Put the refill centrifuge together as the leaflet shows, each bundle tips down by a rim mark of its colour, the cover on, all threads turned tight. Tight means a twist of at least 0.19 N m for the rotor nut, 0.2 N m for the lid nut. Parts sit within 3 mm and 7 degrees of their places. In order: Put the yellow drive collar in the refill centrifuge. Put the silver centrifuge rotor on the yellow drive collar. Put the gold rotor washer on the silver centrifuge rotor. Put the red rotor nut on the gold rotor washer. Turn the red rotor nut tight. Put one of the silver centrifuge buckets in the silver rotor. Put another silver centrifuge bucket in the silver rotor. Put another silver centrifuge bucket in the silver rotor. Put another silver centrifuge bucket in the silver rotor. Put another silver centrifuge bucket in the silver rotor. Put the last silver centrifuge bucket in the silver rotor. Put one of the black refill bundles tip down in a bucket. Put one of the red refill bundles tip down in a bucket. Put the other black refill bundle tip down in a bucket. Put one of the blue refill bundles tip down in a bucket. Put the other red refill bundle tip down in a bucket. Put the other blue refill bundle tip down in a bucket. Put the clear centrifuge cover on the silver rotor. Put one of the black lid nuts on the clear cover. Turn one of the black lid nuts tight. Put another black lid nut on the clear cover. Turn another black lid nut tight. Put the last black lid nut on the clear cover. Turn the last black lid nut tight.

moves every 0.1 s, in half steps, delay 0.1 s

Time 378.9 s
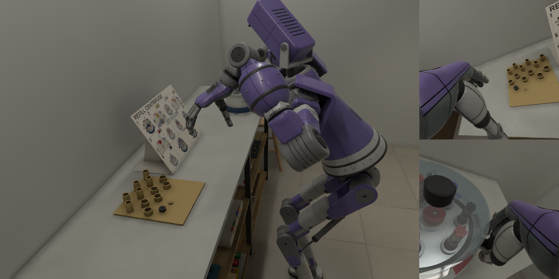C527 R551646736500600501442499582032t516525624i523568625m507577627r490540566e619611668 L490597470500600500599500512096t515512623i521394624m504394625r487393622e548597426

R526506554m499489498
R466504551t498499500i498489498m500496499
R434498518t499499500i499497500m500499500
R441500478m500501500
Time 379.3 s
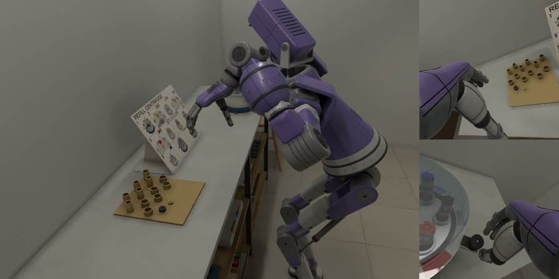C527 R552647746500600499442501582028t514524624i524568625m506567625r490540566e615607669 L490597470500600500599500512096t515512623i521394624m504394625r487393622e548597426

R481500446i500501500
R522498438t514509501
R560498482t507507500
R569500534t501502500
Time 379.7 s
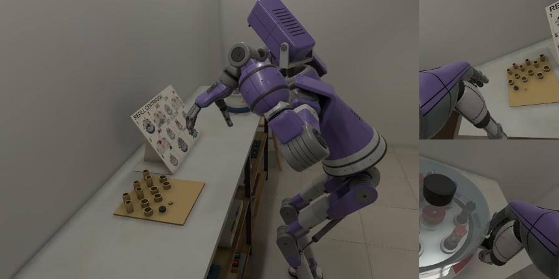C527 R551646736500600501442499582033t516525624i523568625m507577627r490540566e619611667 L490597470500600500599500512096t515512623i521394624m504394625r487393622e548597426

R527506555t499500500i499497500m499488498
R466504551i498489499m500496499
R434498518i500497500m500499500
R443498477m500501500
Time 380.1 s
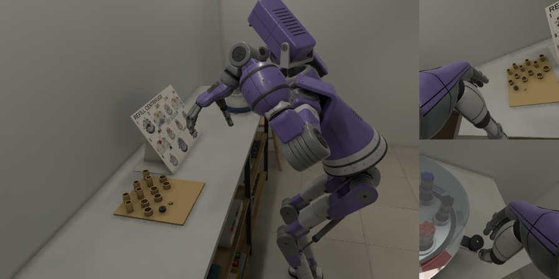C527 R552647746501600499442501582028t513524625i524568625m506567625r490540566e615607669 L490597470500600500599500512096t515512623i521394624m504394625r487393622e548597426

R483498444i500501500e530528489
R522496438t514509500e555552476
R560500482
R568502532t501501500
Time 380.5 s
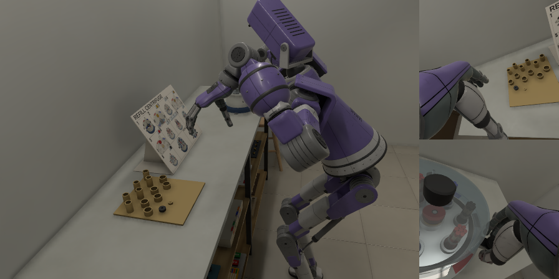C527 R551646736500600501442499582032t516525624i524568625m507577627r490540566e619611667 L490597470500600500599500512096t515512623i521394624m504394625r487393622e548597426

R524508555m499488497
R466506551i497489499m500496499
R434498518t499500500i499497500m500499500
R443498477m500501501
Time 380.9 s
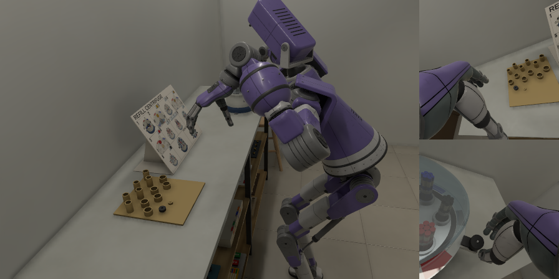C527 R554647745500600499442501582027t516525625i524569625m506567625r490540566e615607669 L491597470500600500599500512096t515512623i521394624m504394625r487393622e548597426

R481498446
R522496438t514509500m500501500
R559498483
R569502531t501501500
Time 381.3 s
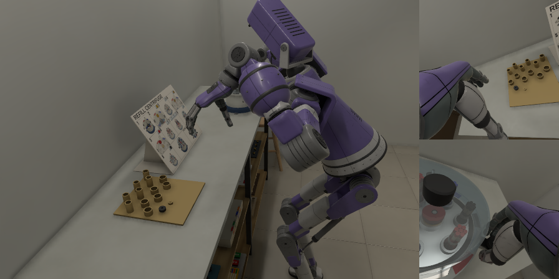C527 R551646736500600501442499582032t516525624i523568626m507577627r490540566e618612667 L490597470500600500599500512096t515512623i521394624m504394625r487393622e548597426

R526506554m499489497
R472504554i498489498
R461496537i500497499m500499500
R484498515i501500500
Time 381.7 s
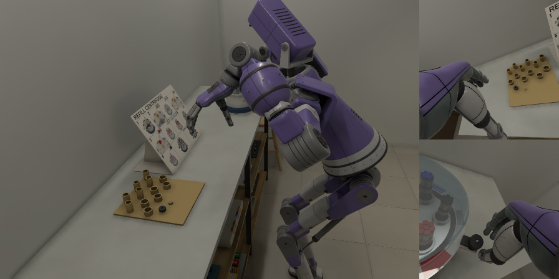C527 R553647746500600499442501582027t515525624i523567625m506567625r490540566e615608669 L490597470500600500599500512096t515512623i521394624m504394625r487393622e548597426

hold
Ri500501500
R495500497
R472500482
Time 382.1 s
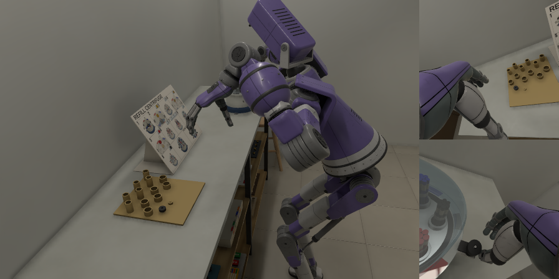C527 R552647747500600500443500582028t515524625i524568625m506568625r490540566e612605670 L490597470500600500599500512096t515512623i521394624m504394625r487393622e548597426

R457500463t501502500
R483500441t508502500e531530487
R522498435t515506501e557554474
R559498483t511506499e543542477
